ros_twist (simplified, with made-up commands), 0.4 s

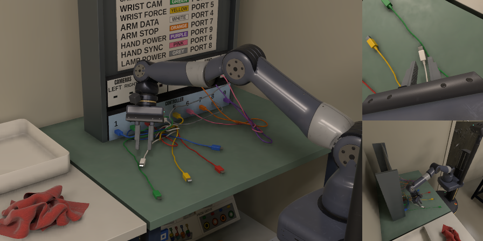R 617 259 50, -34 31 -89, 68 74 0, 26. Base. Camera -600 1119 795, 71 -58 -40, -63 -78 2

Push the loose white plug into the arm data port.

twist: {linear: {x: -0.014, y: 0.013, z: -0.029}, angular: {x: -0.05, y: -0.03, z: -0.06}}
gripper: {position: 0.026}
cmd_vel: {linear: {x: 0.000, y: 0.000}, angular: {z: 0.000}}
